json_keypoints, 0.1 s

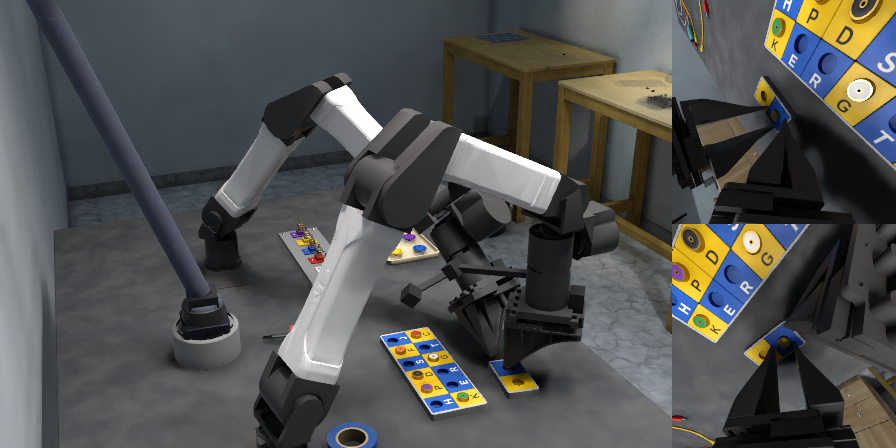R 407 -188 34, 0 0 -100, 54 84 0, 25. L 390 -160 28, 29 -66 -70, -22 66 -72, 0. Camera -50 -1077 659, 21 89 -39, 97 -25 -3
{"right": {"points": [406.6, -188.7, 154.3, 394.9, -207.4, 34.2, 419.0, -169.3, 34.4]}, "left": {"points": [355.6, -80.5, 111.3, 387.6, -152.9, 20.6, 392.0, -166.2, 34.9]}}

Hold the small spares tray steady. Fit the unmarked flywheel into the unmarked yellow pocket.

{"right": {"points": [406.9, -188.7, 153.3, 395.2, -207.3, 33.2, 419.3, -169.3, 33.4]}, "left": {"points": [356.0, -80.9, 110.3, 388.0, -153.5, 19.7, 392.3, -166.8, 34.1]}}
